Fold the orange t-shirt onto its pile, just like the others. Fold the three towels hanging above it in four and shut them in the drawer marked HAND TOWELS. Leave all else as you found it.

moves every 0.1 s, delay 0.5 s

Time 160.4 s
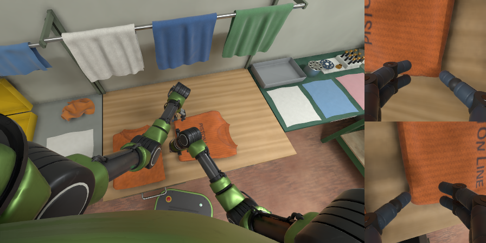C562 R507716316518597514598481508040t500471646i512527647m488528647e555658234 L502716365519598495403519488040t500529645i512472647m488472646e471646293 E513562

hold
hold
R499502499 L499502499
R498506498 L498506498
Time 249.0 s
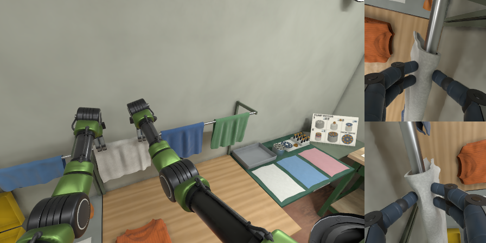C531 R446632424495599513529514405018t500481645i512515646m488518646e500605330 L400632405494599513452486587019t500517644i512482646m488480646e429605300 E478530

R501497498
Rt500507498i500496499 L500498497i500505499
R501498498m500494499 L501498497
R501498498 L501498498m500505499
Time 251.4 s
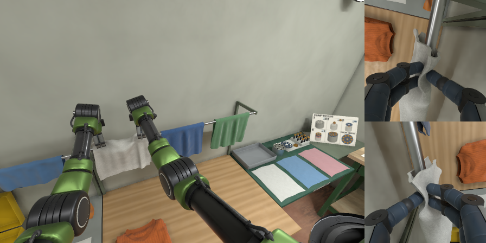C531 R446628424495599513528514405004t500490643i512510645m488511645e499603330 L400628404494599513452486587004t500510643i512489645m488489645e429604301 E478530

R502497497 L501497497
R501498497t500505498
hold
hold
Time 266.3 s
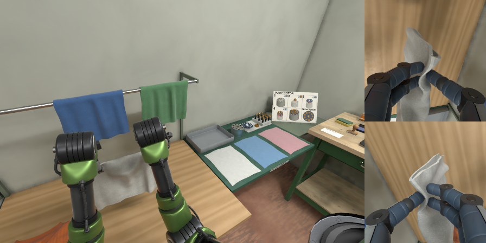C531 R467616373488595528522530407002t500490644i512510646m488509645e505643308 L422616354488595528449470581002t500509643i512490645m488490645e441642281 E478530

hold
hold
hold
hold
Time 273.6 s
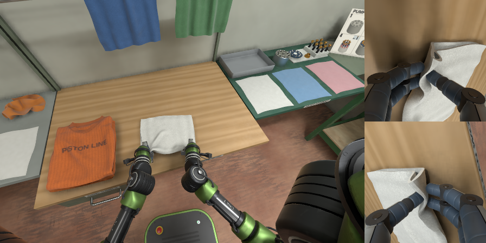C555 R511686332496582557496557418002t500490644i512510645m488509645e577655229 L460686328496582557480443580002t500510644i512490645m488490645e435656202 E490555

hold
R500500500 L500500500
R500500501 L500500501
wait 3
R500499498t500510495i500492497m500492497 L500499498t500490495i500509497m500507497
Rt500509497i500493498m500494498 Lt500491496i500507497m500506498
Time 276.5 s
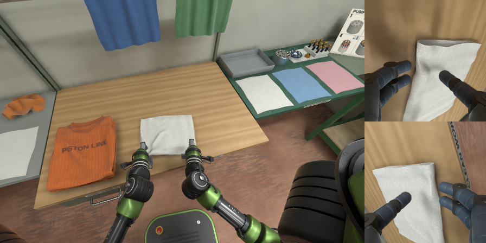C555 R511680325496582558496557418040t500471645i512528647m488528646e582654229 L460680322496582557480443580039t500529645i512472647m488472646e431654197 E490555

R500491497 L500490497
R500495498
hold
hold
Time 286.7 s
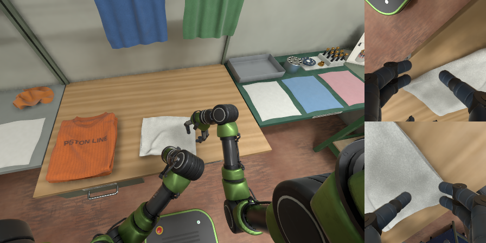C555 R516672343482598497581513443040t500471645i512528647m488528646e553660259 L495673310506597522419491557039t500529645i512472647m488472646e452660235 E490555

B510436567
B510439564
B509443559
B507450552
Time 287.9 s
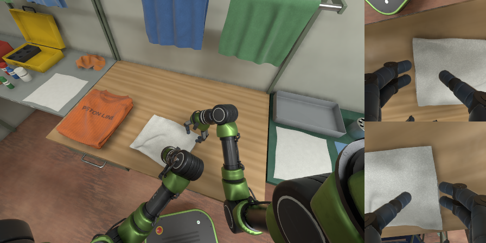C555 R515672343481598497581514443040t500471645i512528647m488528646e551660259 L494673310505597522419491557039t500529645i512472647m488472646e450660234 E490555

hold
hold
hold
hold
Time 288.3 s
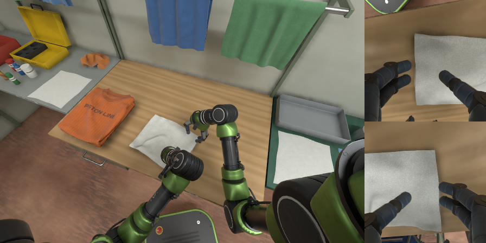C556 R515672343481598497581513443040t500471645i512528647m488528646e552660259 L494673310505597522419491557039t500529645i512472647m488472646e450660234 E490555

hold
E510502
E535507
E565513
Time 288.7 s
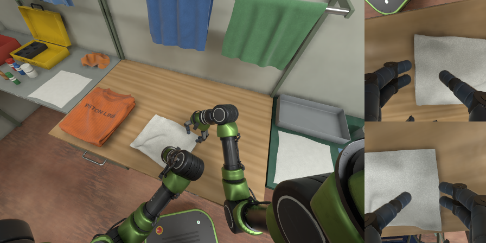C555 R515672343481598497581514443040t500471645i512528647m488528646e552660259 L494673310505597522419491557039t500529645i512472647m488472646e451660234 E490555

E586517
E586517
E563513
hold
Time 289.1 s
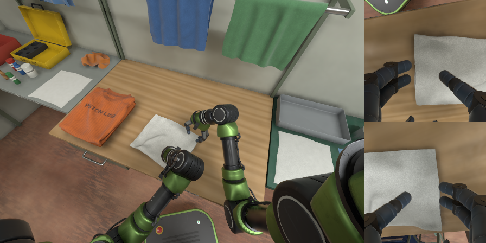C556 R517672343481598497580514442040t500471645i512528647m488528646e553660259 L495673310505597522419491558039t500529645i512472647m488472646e451660234 E490555

hold
hold
hold
hold
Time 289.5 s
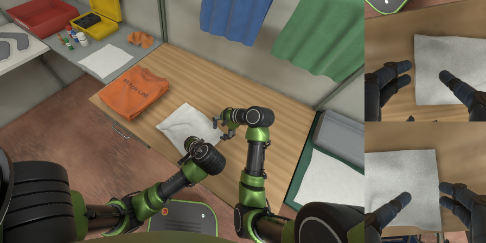C559 R551671334481598503559514420040t500471645i512528647m488528646e560658243 L521672309512597520441491580039t500529645i512472647m488472646e455659250 E508559

hold
R499501499 L499501499
R500503499 L500503499500500501500
R500507499 L500506499500500502500
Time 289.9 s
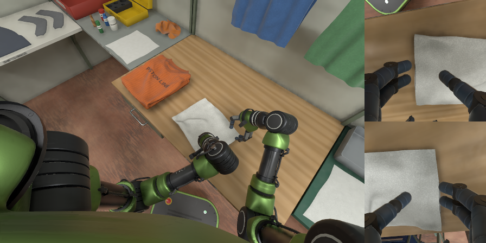C561 R563670327482598505549514414040t500471645i512528647m488528646e561658236 L530671306514597518451491587039t500529645i512472647m488472646e458658256 E515560

R500510499500500499500 L500509499500500503500
R500513499 L500512499500500503500
R500516499501499499500 L500515499500499504500
R501517499501499499500 L500516499500499504500
R501518499 L501516499500500504500
R501517500501500499500 L501516499500500504500
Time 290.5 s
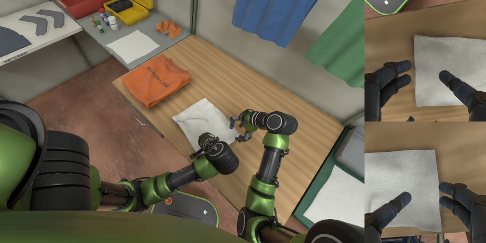C561 R564671327482598505549514414040t500471645i512528647m488528646e561658235 L530672306513597518451491587039t500529645i512472647m488472646e459658256 E515560

R500517499501500498500 L501516499499500504500
R500516499 L500515499499499504500
R500514499 L500512499500500503500
R500510500 L500508499500500502500
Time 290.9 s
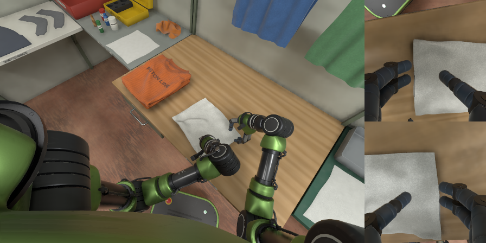C561 R564677327483598505550513414040t500471645i512528647m488528646e560658233 L530678306508598518451488586039t500529645i512472647m488472646e459658256 E515560

R500506499 L500506499
hold
hold
hold
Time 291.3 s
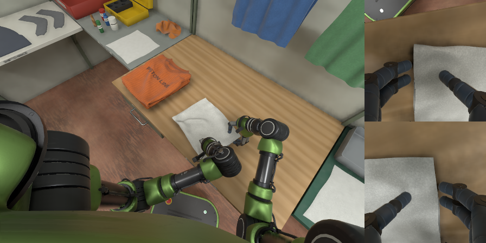C561 R564683327485599506550513415040t500471645i512528647m488528646e559658230 L531683306503598517451487586039t500529645i512472647m488472646e460658256 E515560

hold
R499501500 L499500499
R499502500 L499501499
R499502500 L499502500
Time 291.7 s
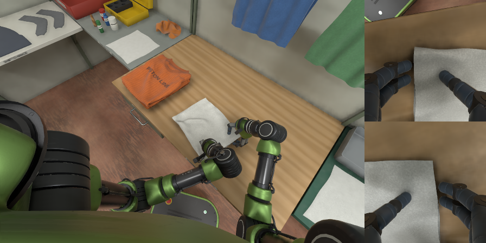C561 R564686327485599506550513415040t500471645i512528647m488528646e559658229 L531686306501599517451486586039t500529645i512472647m488472646e460658257 E515560

R499502499 L500503500
hold
R499502499t500502500i500498500m500498500 L499502500
R498502500501500500500t500505499i500497500m500496500 L499501501501499501500t500495499i500503500m500504500
R498502501t500511498i500493499m500492499 L498501502t500489497i500507499m500508498
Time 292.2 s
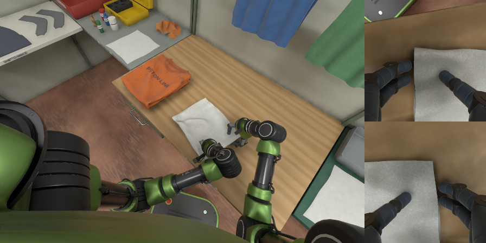C561 R564686327485599506550513415040t500471645i512528646m488528646e559658229 L531686306502599517451486586039t500529645i512473647m488472646e460658256 E515560

R497502502t500517495i500487497m500487497 L498501502t500483495i500513497m500513497
R497501502501500501500t500518494i500485496m500486496 L497501502502500501500t500482494i500515496m500514496
R497500502502500501500t500514495i500487497m500488496 L498500502t500486495i500512497m500512497
R498500501502500501500i500491498m500492498 L498500501502500501500t500491497i500509498m500509498
R498501501502500501500t500505500i500494500 L498500501502500501500t500496500i500505500m500505500
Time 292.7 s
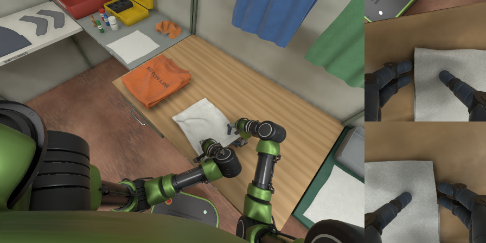C560 R565687328485599507550513415037t500472645i512527646m488526646e559658229 L531687306501599517451486586038t500528645i512473646m488473646e460658257 E515560

R498502501502500501500t500506499i500494499m500494499 L498501501502500502500t500498501
R498502502503500502500t500508498i500493499m500493499 L498502502503500502500i500504500
R498502502503500502500t500509497i500491498m500491498 L498503502503499502500t500495499i500505499m500505499
R498502502504500502500t500510496i500491497 L498503502504499502500i500506499
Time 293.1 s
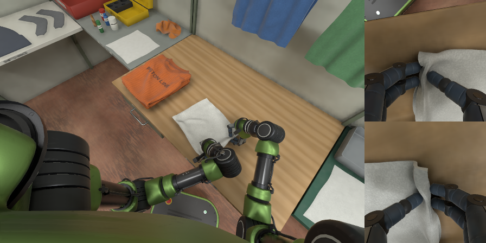C561 R564687328485599508550515415008t500489641i512514643m488514643e559658229 L530687307500598518451484586005t500509640i512487643m488487643e460658256 E515560

R498502502504501502500t500511496i500490497m500490497 L498502502504499502500t500493498i500507498m500507498
R498502502504501503500 L498501502504500503500t500491496i500509497m500509497
R498502502504501503500t500512495m500490496 L497501502504500503500t500490496i500509497m500509497
R498501501504500503500i500490497m500489496 L497501502504500503500m500509497
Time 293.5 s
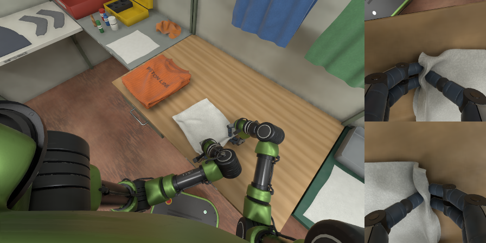C560 R563688329483598511550518415006t500489642i512513644m488513644e559658228 L530687308498598521451481585002t500508641i512489644m488489644e460658257 E515560

R497501502505500504500 L497502502505499503500i500509497m500509497
R497502502506500504500 L498502502505499504500t500489495i500510496m500510496
R498502502506501504500 L498501501506499504500
R499501501t500513494 L498501501
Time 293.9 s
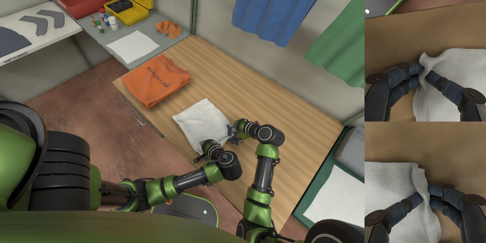C560 R563688330481597515549522416005t500489642i512511644m488512645e558658227 L530688309496597525451476584001t500508642i512490644m488489644e460658257 E515560

R499501500
hold
L499502500i500510497
hold
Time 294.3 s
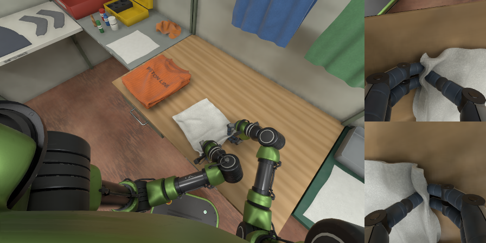C560 R562688331477595521547530417005t500489643i512510644m488511645e558658225 L529688310491595531452469582000t500508642i512491644m488490645e461658257 E515560

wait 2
L498501500
R499499500 L498499501
R498496501 L498496501
R498493501 L498493501
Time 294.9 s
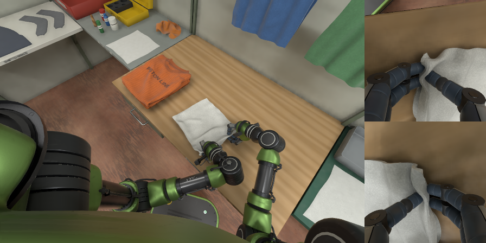C560 R562688331475594524546534418005t500489643i512510644m488511645e557658223 L529688310489593534452465580000t500508642i512491644m488491644e461658257 E515560

R498489502i500490496 L498490501t500488495i500510496m500510496
R498486502 L498487502
R497484504500499499500 L497484503500500499500
R496482505 L496482505
R495481507 L495482507499500499500t500488494
R494481509500500499500 L494481508499500499500
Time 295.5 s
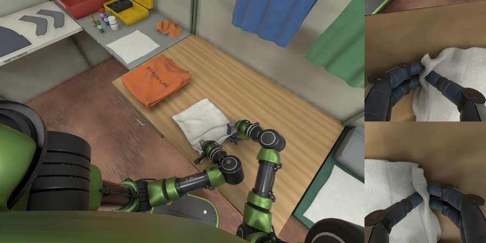C561 R562686331475594524546534418005t500489643i512510645m488511645e557658223 L528686310489593534452465580000t500508642i512491645m488491644e461658256 E515560

R492482510499500498500 L493482510499501498500
R491482512498500497500 L492482511498501498500
R490483514496499496500 L490483514496501497500
R489484517495499494500 L489484516494501495500
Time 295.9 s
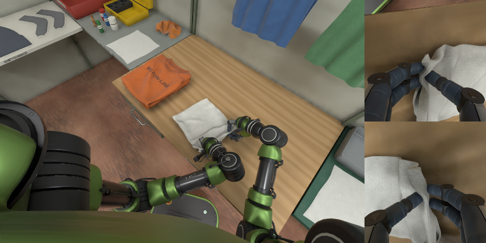C561 R561681333475594524547533418005t500489643i512510645m488511645e558658226 L527681312489594534452466581000t500508642i512491645m488491645e462658257 E515560

R487486520493499493500 L488486519493501494500
R486487521493500492500 L487488520492501493500
R486490521492500492500 L486490521492501493500i500511495m500511496
R486493521492500491500 L486493521491501493500
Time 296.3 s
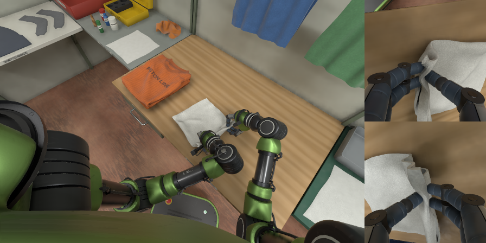C561 R558674337478595522548531418005t500489643i512510645m488511645e560658231 L525674316492595531452469582000t500508642i512491645m488491645e462658257 E515560

R485495522491500490500 L485496521491502492500
R484497524490500490500 L485497522490502491500
R484497525489500489500 L485498523489502491500
R484498525489500489500 L485498524488502491500
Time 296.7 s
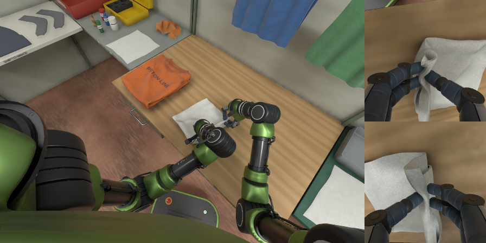C561 R554670344486598514551519416005t500489643i512511645m488511645e561657243 L521670322499597522451480585000t500507642i512491645m488491645e462658259 E515560

R484498524489500489500 L485499524488502491500
R484499523489500489500m500488495 L485499523488502491500
R485501523490500489500 L485501522489502491500
R485503522490500490500 L486504521489502491500
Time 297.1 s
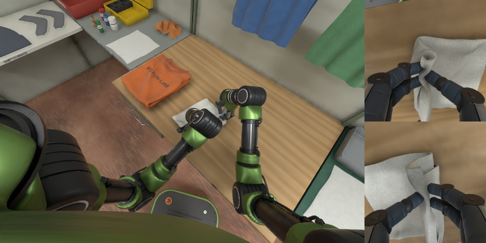C561 R549669352498600502552503415005t500490642i512511645m488512645e559653257 L516668330510599510452496587000t500507642i512491645m488491645e462657261 E515560

R486507522490500490500 L486507521489502491500
R486509521491501490500 L487510520490502492500
R487512520492501491500i500488495 L488512519491502492500
R488513518493501492500 L489514518492502493500
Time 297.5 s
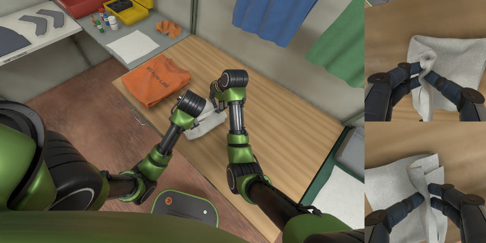C561 R544668360511599488551484416004t500490642i512511645m488512645e555646271 L512668338521598494454515588000t500507642i512491645m488491645e463657267 E515560

R489513516494500493500t500511496 L490514516493501494500
R491513515495500494500 L491514514494501495500
R492512512496500495500 L492513512495501496500
R493512510497500496500 L493512510496501497500
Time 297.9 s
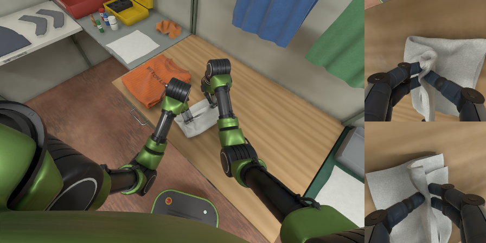C561 R539671368523594475547467418004t500491642i512512646m488512646e549637284 L507671345531593481459531586000t500507642i512491645m488491645e463656273 E515560

R494511508498500497500i500487494 L495511508497501498500
R496510507498501498500t500511495m500486494 L496510506498501498500
R498508505 L497508505
R498506503500500499500 L498507503499500499500
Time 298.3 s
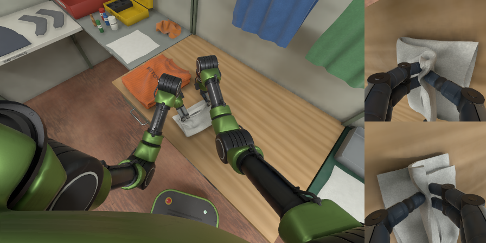C561 R536676373531590468544457421004t500492642i512512646m488513646e544628293 L504676351537589473463541583000t500507642i512491645m488491645e461655278 E515560

R499504501 L499504502
R499502500 L500503500
R500500500500500500500
L500500499
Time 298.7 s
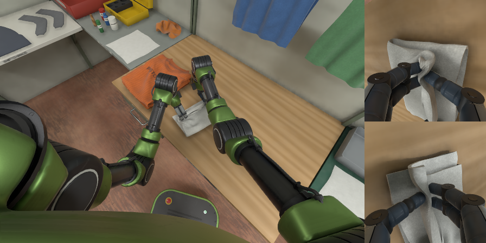C561 R534680377534587464541452423003t500492642i512512646m488513646e541620298 L502680354540586468466546582000t500507642i512491645m488491645e461654280 E515560

hold
hold
hold
hold
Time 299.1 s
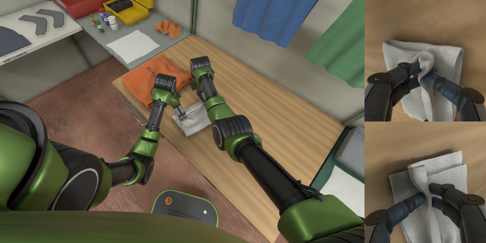C561 R533682378535586464541451423003t500492642i512512646m488513646e541618300 L501682355540585467466547581000t500507642i512491645m488491645e461654281 E515560

hold
R501499498
R502499497 L501499498
hold
hold
R501499499
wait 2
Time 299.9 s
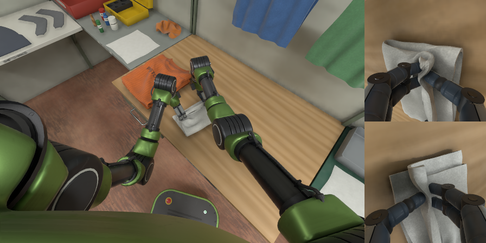C561 R533682378535586464541451423003t500492642i512512646m488513646e541617300 L501682355540585467466547581000t500507642i512491645m488491645e460654281 E515560

R501499499502500501500t500510496m500487495 L501500499502499501500t500491496i500509496m500509496
R500499499504500502500i500487495 L501500499504499502500t500493498i500508497m500508497
R501500498505500503500t500506498i500491496m500490496 L500499499505499504500t500496499i500505498m500505498
R501500498506500504500t500496502i500499499m500499499 L500499499506499504500t500505502i500498500m500498500
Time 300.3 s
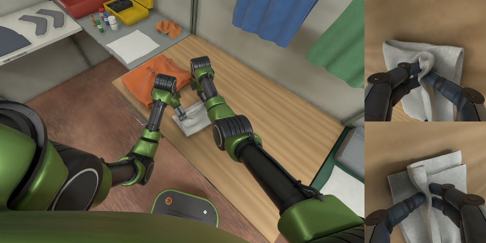C561 R534682378535586464541451423003t500492642i512512646m488513646e541618300 L501682355540585467466547581000t500507642i512491645m488491645e460654281 E515560

R501500499506499504500t500490503i500505500m500504500 L500500499506499504500t500511503i500493501m500493501
R500500499506499504500t500489503i500506500m500505500 L500500499506499504500
R500500499506499504500t500487502i500510500m500509500 L500500499506499504500t500513502i500489501m500490501
R501499499507500504500t500493501i500505500m500505500 L501500499506499504500t500506501m500495501
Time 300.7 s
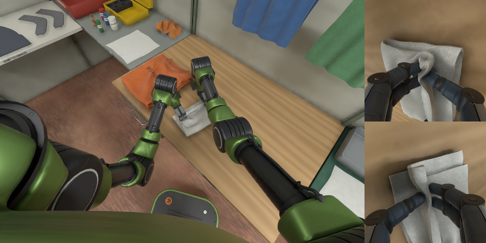C561 R533682378534588466542454422004t500492642i512513646m488513646e541620299 L501682355539587470465544582000t500507642i512490646m488490646e461654280 E515560

R501500498506500504500t500493500i500506500m500507500 L501500499507498504500t500508500i500487500m500492500
R500500498506499504500i500504500 L500500499507498505500t500503500i500491500m500496500
R500500499506499504500t500495500i500506500m500506500 L500500499506499504500t500507500i500488500m500492500
R500500499506499504500 L500499499506499504500i500495500
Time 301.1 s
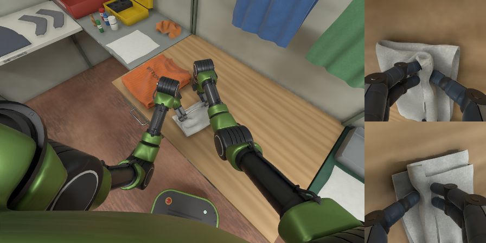C561 R533682378530592473544462419018t500482645i512517646m488517646e543625295 L501682355535591476462537585015t500516645i512485646m488485646e461655277 E515560

Rm500503500 Li500499500
Li500503500
hold
R500499499501500500500
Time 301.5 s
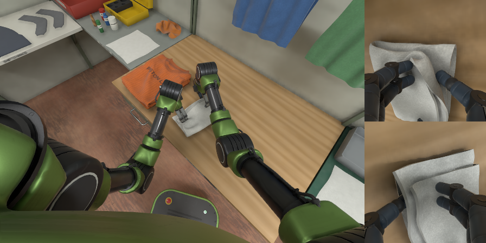C561 R533683378525595481547471417033t500474645i512524646m488524646e545630290 L501683356530594485458528587032t500524646i512473646m488477647e460656274 E515560

hold
hold
hold
L500500500
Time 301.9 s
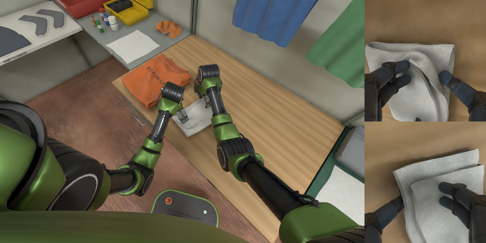C561 R533683379522596485548476416039t500472645i512527646m488527647e546633288 L501683356528595489457523587040t500529646i512471647m488472647e460656273 E515560

R500499500 L500500500501500501500
R499499501501500501500 L499500501502500501500
R499499502 L497500502503499502500
R498499502502500502500 L495500503503499502500i500501500
R498499503502499502500 L495500504503499502500
R497499504503499502500 L494500505504499502500
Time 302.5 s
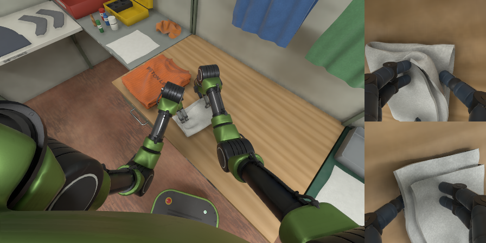C561 R533683379522596486548476416039t500472645i512527646m488528647e546634287 L501683356528595489457523587040t500529646i512471646m488472647e460656273 E515560

R497499504 L493500505504499503500i500501500
R496499504502500502500 L493500506504499503500
R496499505502500502500 L493499506503500502500
R496499505503500502500 L493500506503500502500
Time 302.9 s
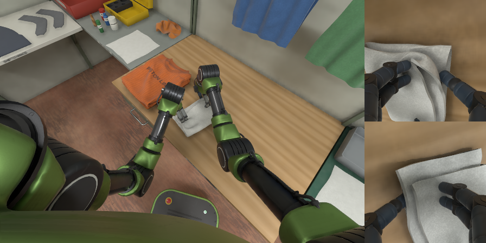C561 R533683380521597487548478415039t500472645i512527646m488528647e546634287 L500683357526596492456520588040t500529646i512471647m488472647e460656272 E515560

R496498506 L493499507
R496497505502500501500 L492500507502499501500i500502500
R496496506502500501500 L492499507502499501500
R496495506502500501500 L492500507
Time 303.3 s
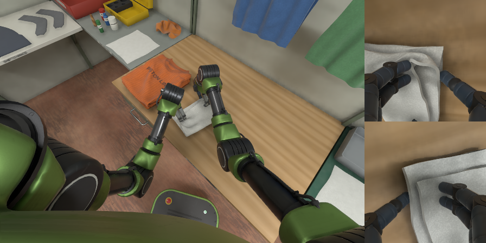C561 R531683381519598489549481415039t500472645i512527646m488528647e546633288 L497683359523597496454515588040t500529646i512472647m488472647e460656271 E515560

R496493505 L492499507502500501500
R496492504501499501500 L493499506
R497491502 L493499505501500501500
R498489501 L494497504
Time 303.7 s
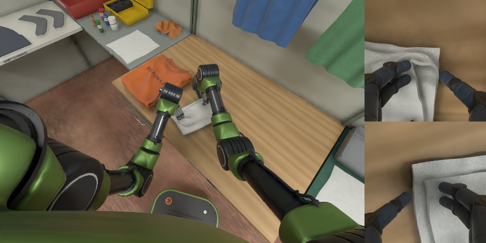C561 R530682384518598492550484415039t500472645i512527646m488528647e546632289 L495683362522598499454511588040t500529646i512472647m488472647e460656272 E515560

R500487500 L495493503
R500484500 L496487502
R500482499 L497482502
R500480499 L497477502i500499500
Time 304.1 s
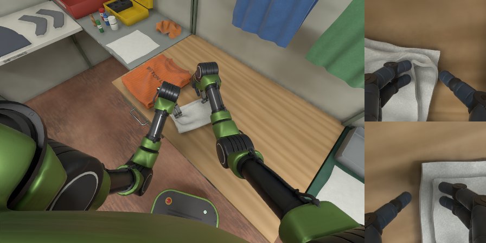C561 R528681386517598494550486415039t500472645i512527646m488528647e545631290 L492683365521598501453509588040t500529646i512472647m488472647e459656273 E515560

R500480499 L498475501
R500481499 L498476500
R500484499 L499480500
R501488499 L499484500
